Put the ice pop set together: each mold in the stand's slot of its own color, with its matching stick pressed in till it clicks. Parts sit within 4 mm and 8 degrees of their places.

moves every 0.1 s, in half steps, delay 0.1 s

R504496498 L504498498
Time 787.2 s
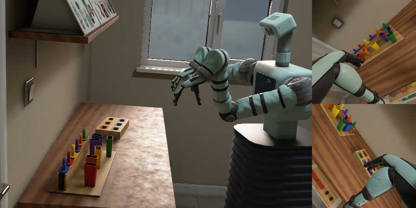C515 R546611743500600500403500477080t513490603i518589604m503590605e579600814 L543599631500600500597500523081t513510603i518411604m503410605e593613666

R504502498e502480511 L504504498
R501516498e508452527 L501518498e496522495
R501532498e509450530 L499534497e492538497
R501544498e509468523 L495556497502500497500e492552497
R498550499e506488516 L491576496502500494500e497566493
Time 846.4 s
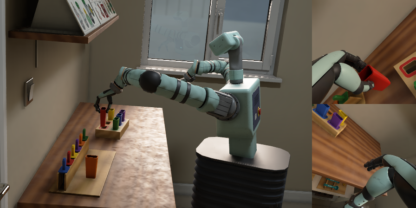C515 R543633793500600500407500536080t513490603i518589604m503590605e616594839 L453636710500600500600500501020t512476604i520444605m506443605e506582641

L500514575502518501500
L500516550502510501500
L498516528
L499508509
hold
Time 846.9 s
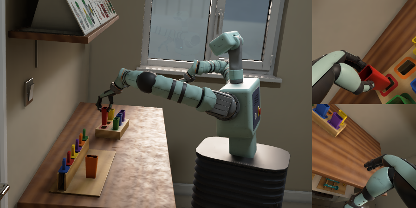C515 R543633793500600500407500536080t513490603i518589604m503590605e616594839 L452641729500600500599500487020t512476604i520444605m506444605e503586656

hold
L502498497502500501500
hold
L501496498
L501496498
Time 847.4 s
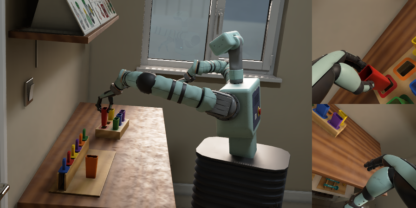C515 R543633793500600500407500536080t513490603i518589604m503590605e616594839 L452642729500600501599500487020t512476604i520444605m506444605e503587656

L504502498
L505510496
L502510497501498503500
L502506497
L502508497
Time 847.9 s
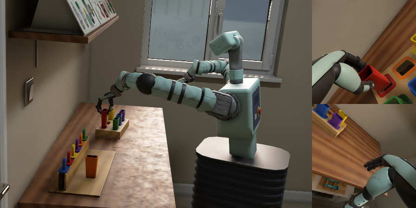C515 R543633793500600500407500536080t513490603i518589604m503590605e616594839 L452644729499600501599502488020t512476604i520444605m506444605e503588656

L502512497
L501516498
L501522498
L502524497
L502522497
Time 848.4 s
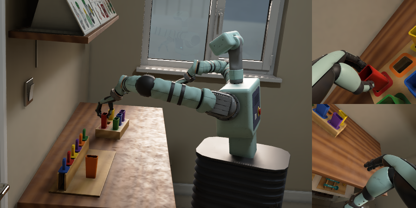C515 R543633793500600500407500536080t513490603i518589604m503590605e616594839 L452650729499600501599501488020t512476604i520444605m506444605e503590656

L501514498
L501506498
hold
L502498497
hold
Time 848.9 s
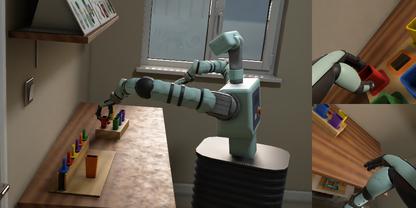C515 R543633793500600500407500536080t513490603i518589604m503590605e616594839 L452653729499600501599502488020t512476604i520444605m506444605e502592656

hold
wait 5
L501496496t501492498i500503499m499504499
L501494496t499500500i500501500m500501500
Lt500501500i500499500m500499500
L503492499t500501500i500498500m500498500
